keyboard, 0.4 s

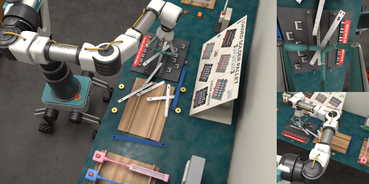R 56 1221 849, -17 99 -1, -66 -11 74, 6, tips 0 -17 167, 5 3 167, -5 3 167. Base. Camera 1253, -3 89 46, 100 4 0

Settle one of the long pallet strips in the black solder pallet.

> d42 f6 w55 k4 e41 l2 x6
